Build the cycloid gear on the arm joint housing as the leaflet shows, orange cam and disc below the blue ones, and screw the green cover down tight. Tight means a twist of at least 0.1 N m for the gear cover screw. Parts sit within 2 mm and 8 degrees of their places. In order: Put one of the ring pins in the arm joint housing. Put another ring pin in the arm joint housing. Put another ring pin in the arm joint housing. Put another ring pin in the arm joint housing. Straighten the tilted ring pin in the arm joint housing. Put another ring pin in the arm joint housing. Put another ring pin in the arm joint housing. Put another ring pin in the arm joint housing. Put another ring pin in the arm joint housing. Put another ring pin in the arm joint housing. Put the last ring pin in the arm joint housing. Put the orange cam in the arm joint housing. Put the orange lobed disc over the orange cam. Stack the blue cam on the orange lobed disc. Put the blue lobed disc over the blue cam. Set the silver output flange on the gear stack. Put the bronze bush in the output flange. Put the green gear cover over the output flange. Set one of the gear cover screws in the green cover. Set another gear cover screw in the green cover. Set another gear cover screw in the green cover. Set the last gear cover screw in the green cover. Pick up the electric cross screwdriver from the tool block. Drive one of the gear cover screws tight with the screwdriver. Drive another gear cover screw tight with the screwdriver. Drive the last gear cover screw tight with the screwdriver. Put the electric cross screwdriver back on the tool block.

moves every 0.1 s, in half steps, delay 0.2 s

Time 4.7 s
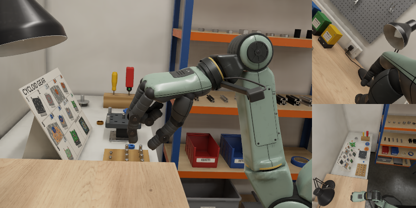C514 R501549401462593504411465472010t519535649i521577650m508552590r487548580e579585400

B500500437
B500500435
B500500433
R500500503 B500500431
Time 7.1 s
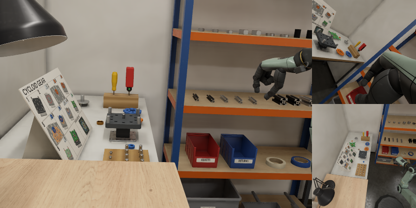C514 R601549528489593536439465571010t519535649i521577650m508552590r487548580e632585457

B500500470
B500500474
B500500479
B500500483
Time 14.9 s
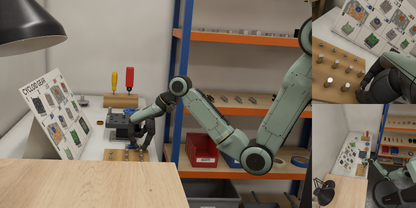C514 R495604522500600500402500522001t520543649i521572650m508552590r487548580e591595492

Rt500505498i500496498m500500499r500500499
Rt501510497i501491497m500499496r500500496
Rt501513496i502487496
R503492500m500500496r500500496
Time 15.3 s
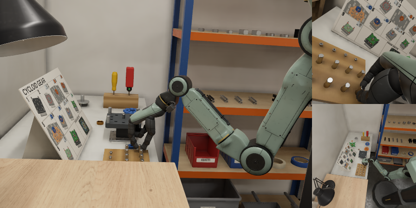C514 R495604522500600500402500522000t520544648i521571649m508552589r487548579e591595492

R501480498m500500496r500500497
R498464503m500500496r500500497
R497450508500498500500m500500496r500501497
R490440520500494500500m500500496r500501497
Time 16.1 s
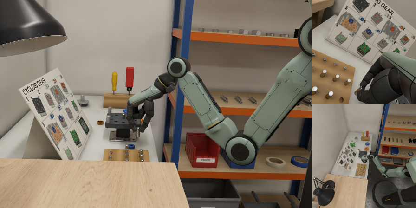C514 R491588529499600500401499515000t519545648i521570649m508552579r487549571e580590499

R457458578500482500500m500502499r500502498
R455462579500482500500
R456464582502482501500
R455470584500480503500
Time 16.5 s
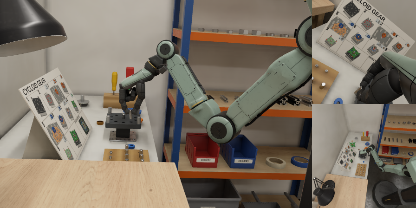C514 R482577545501600499400501501000t520545648i521570649m508553576r486551568e566579514

R453478583500480503500
R454490581502482501500
R458506573502486501500
R466526560500488503500
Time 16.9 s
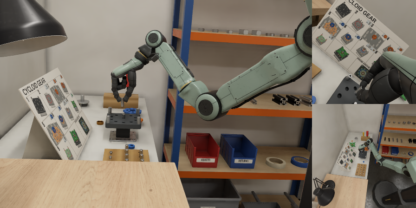C514 R472571564501600499401500485000t520545648i521570649m508554576r486552567e557564528

R474548546502490504500
R484556530503494502500
R492552514502496501500
R498536503
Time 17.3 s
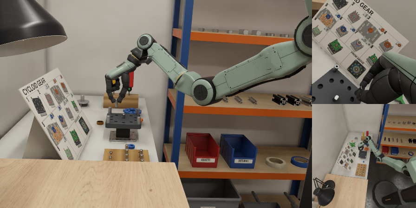C514 R465578576501600499403500476000t520545648i521570649m508554576r486552567e553553536

hold
hold
R498500499
R498502499
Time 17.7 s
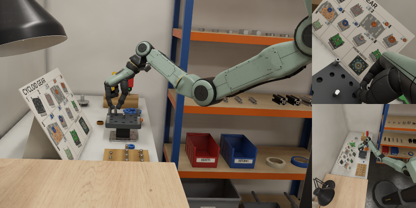C514 R464584578500600499403500475000t520545648i521570649m508554576r486552567e553554537

R502502501500500503500
R508502503498500509500
R510502503496500512500
R512502504494500513500
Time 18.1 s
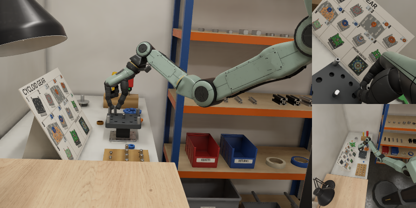C514 R464585578498600499403498475000t520545648i521570649m508554576r486552567e554554536

R509506502495500509500
R504512501
R500514500
R500514500
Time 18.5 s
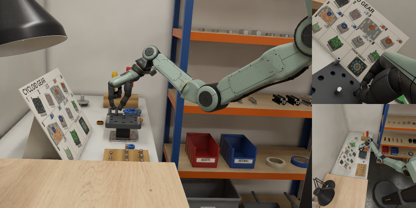C514 R466586578490599496404490475000t520545648i521570649m508554576r486552567e558559536

R500512500
R500512500
R500508500
R500504500
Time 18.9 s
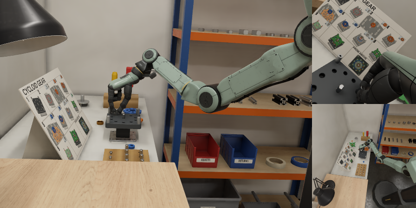C514 R466589578491599496404490475000t520545648i521570649m508554576r486552567e559559536

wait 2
Rt501509497i501491497
Rt500503499i500497499
R500502500t500499500i500501500
hold
Rt500499500i500501500
Ri500501500
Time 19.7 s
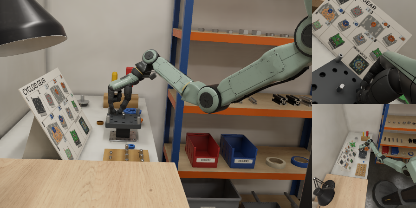C514 R466589578491599496404490475000t519544648i521572650m508554576r486552567e559560536

Rt500497500i499503500
Rt500495500i499504500
Rm500500501r500499501
Rt500496500m500498504r500498506
R500496500t500497500m500496506r500497508
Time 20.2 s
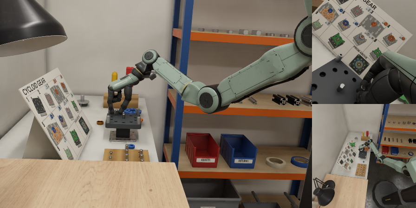C514 R466590578491599496404490475005t519540648i521575650m508554576r486552567e559560536

R501480498m500500506r500497508
R504464495m500500505r500499506
R509460479500502500500r500500504
R518466458500506500500m500500503
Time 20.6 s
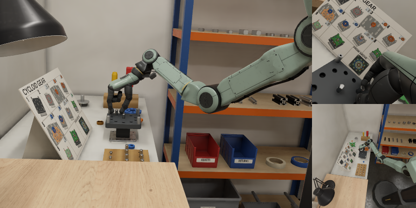C514 R466588578491599496404490475009t519536648i521577650m508551582r487548575e559560536

R528482438500510497500m500500503
R534498425501514496500r500500501
R538510416501518496500t500499500m500500503
R540516410499520494500
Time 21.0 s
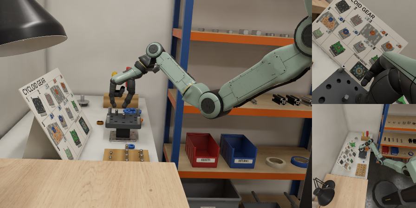C514 R470581570491600497403490479009t519536648i521577650m508552586r487548579e561565531

R540520407499520494500m499501502
R540522407499518494500
R542522408501518493500
R542520408501520493500
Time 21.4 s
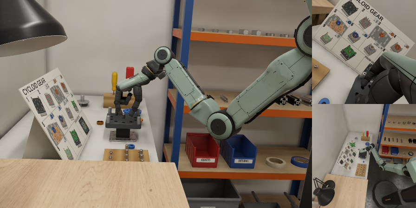C514 R478584550493600499400493494010t519535648i521577650m508552589r487548580e568579516

R540522407499520494500
R540524407499520494500
R540532414499518494500
R535542423499514494500
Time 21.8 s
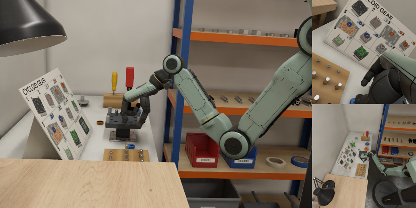C514 R488588530496600500401496510011t519535648i521577650m508552589r487548580e577589501

R523548445498508496500
R512548471
R506544489
R502538497
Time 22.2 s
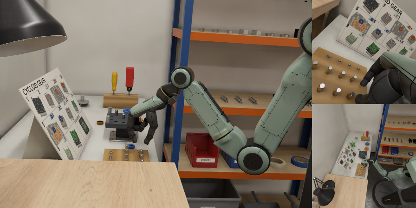C514 R495597513499600500402499521011t519535648i521577650m508552589r487548580e589595490

R500524500500500500500
hold
hold
R500500500
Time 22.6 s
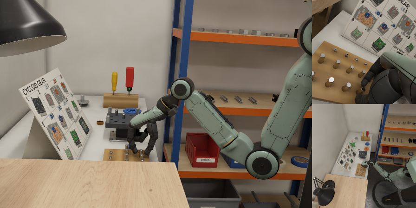C514 R496605512500600500402500521011t519535648i521577650m508552589r487548580e594596488

hold
Rt500501500
Rt500504501i500497501
hold
R502500501t500504500i500495500
Rt501506500i501493500
Rt500506500i501494500
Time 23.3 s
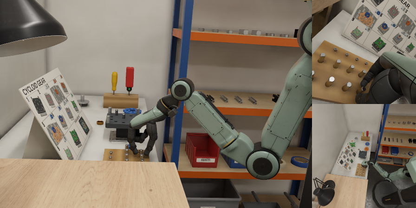C514 R496605512500600500402500521007t519538649i521575651m508552589r487548580e594596488

Rt500505500i501494500
Rt500503499i501495499
Rt501508497i502490496m500500497r500500497
R500500500t501513495i502485494m501500496r500500496
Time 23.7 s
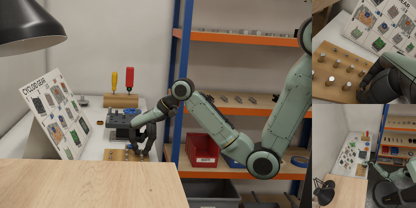C514 R496605512500600500402500521000t519542649i521570651m507552590r487548580e594596488

R500496500t502514495
R500482500t502515495i502486495m500500496r500500497
R500468503m500500496r500500497
R496458512m500500496r500500497
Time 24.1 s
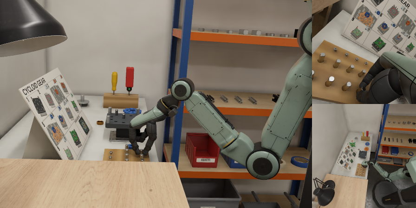C514 R496605512500600500402500521000t519543648i522568650m508552586r487548576e594596488

R490452525t502514496m500500496r500501497
R482450552m500500496r500501497
R476452573
R472460585m500500497r500501497
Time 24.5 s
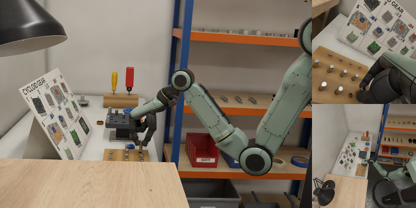C514 R495596515500600500402500521000t519543648i522568650m508553581r487549572e588594491

R470466586
R469470588m500501498r500501498
R471470589
R471470589
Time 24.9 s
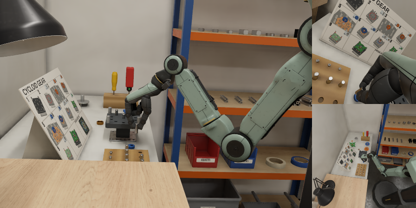C514 R489587533500600500402500520000t519543649i522568650m508553577r486550569e576588502

R471472589
R469472588
R469476588
R471484589
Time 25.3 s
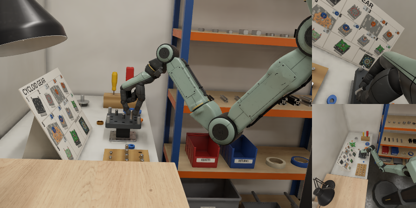C514 R482581553500600500402501520000t519543649i522568650m508554576r486551568e567579515

R472496587
R475514574
R480532555
R488540531
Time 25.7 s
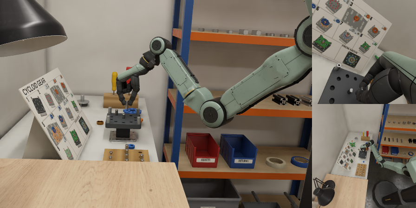C514 R476577573501600499402501520000t519543649i522568650m508554576r486551568e561568527

R496534512
R499520502
hold
hold
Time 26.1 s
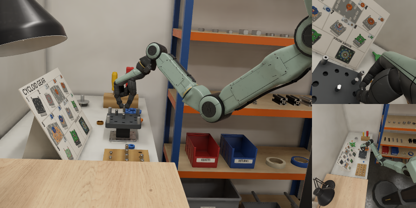C514 R473584581500600499402500520000t519543649i522568650m508554576r486551568e561567530

hold
R500502497502502501500
R501504496502500504500
R501508496500500503500
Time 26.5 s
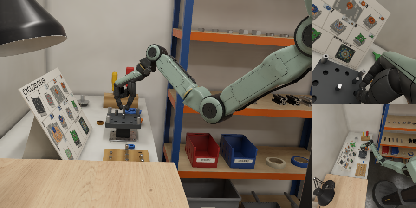C514 R473585581500600500402500521000t519543649i522568650m508554576r486551568e561567529

R501514498
R500520500
R500520500
R500512500
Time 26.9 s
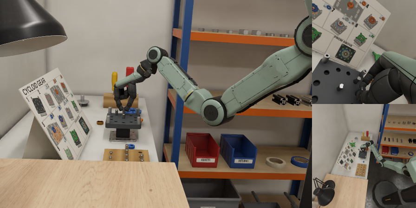C514 R473587580498600501402498521000t519543649i522568650m508554576r486551568e562569528

hold
hold
Rt501507498i501493498
Rt500499500i500499500
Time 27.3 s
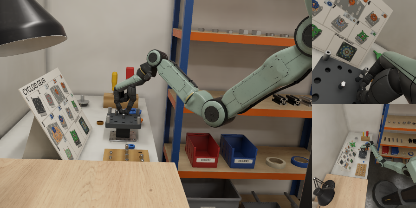C514 R473590580498600501402498521000t519543649i522568650m508554576r486551568e563570527

R500500500i500501500
hold
Rt500499500i500501500
hold
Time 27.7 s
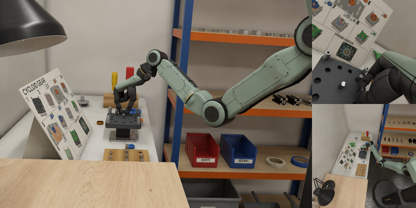C514 R473590580498600501402498521001t519541649i521569651m508554576r486551568e563570528

Rt500495500i499505500m500500501r500500501
Rt501493500i499508499m500501504r500498505
Rt501495500i499506500m500500506r500497507
Rm500496507r500498508
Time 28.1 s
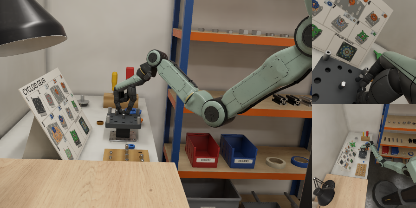C514 R473590580498600501402498521004t519539649i521571651m508554576r486551568e563570527

Rm500498507r500500506
Rm500500506r500501504
R501490498m500502504
R501470498m500500503r500500501
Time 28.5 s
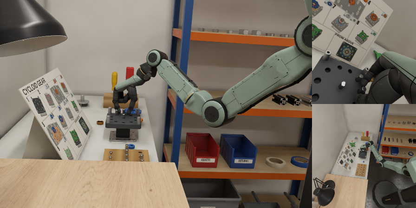C514 R473590580498600501402498521011t520535649i520578651m508551585r487548577e563570527

R502454491t500501500m499500502
R507446478
R515452456
R522468430
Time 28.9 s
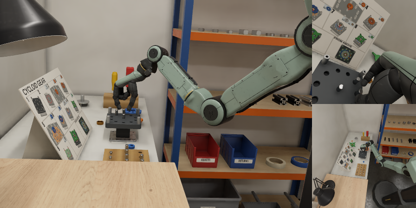C514 R473584580498600501402498521011t520535649i520577651m508552589r487549579e562568528

R526490411
R528506403
R531518402
R531524402
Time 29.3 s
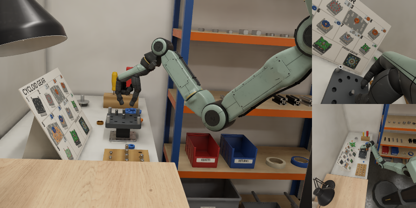C514 R477577565498600501402497521011t520535649i520577651m508552590r487549579e563573522

R531526402498498496500
R531526402
R530526404
R529526401
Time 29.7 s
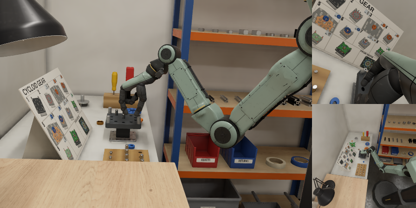C514 R484581544498600501402498521011t520535649i520577651m508552590r487549579e570583509

R531528402
R530528404
R528534410
R525544416497500498500
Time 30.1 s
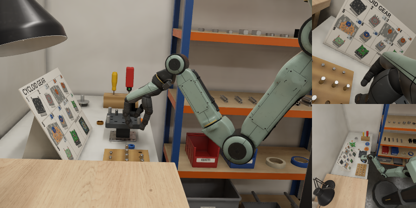C514 R491587522499600501402499521011t520535649i520577651m508552590r487549579e579590496

R521550435
R511550463
R504546485
R500540497
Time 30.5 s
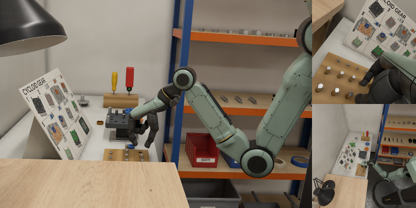C514 R496596504500600500402500521011t520535649i520577651m508552590r487549579e590595487

R500528500
hold
hold
R500500500
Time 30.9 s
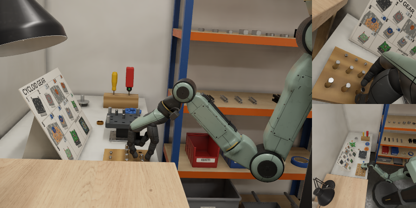C514 R497605502500600500402500521011t520535649i520577651m508552590r487549579e596597485

hold
Rt500503500i501495500
R502500501t500505500i501493500
Rt500505500i501493500
Rt500505500i501493500
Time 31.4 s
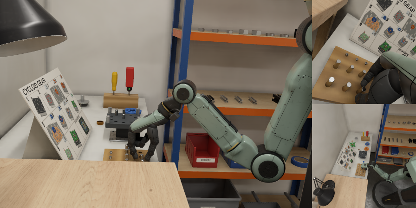C514 R497605502500600500402500521008t520537649i521575651m507552590r487549579e596597485

Rt500504500i501493500
Rt499500500i500497499
Rt500505498i501493497m500500499
R500500500t501511496i502488495m501500496r500500497
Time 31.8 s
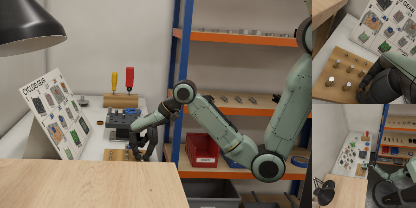C514 R497605502500600500402500521001t520541649i522569652m507552590r487549579e596597485

Rt502516495i502486495
Rm500500496r500500496
R500492500i502486495m500500496r500500497
R500478500t502513496m500500496r500500497
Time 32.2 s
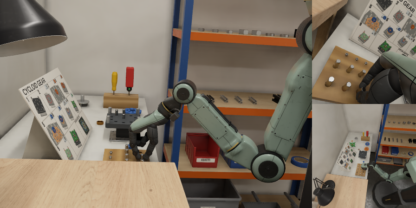C514 R497605502500600500402500521000t519542648i522567650m508552586r487549577e596597485

R494466511m500500496r500500497
R483460528500502500500m500500496r500501497
R469460549500508500500
R454464568501516498500m500500497r500501497
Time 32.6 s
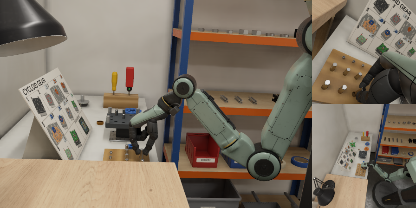C514 R496600504500600500402500521000t519542648i522568650m508553581r487549572e593596486

R447464580501520498500
R448464586500522500500m500501497r500501497
R452466590502524501500
R460466593502526501500
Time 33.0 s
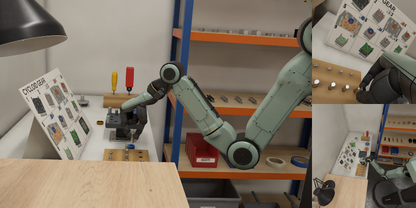C514 R486591519501600500406501533000t519542648i522568650m508553578r487550569e579591493

R470466593502526501500
R479466598502526501500
R491466599502526501500
R501466600502526501500
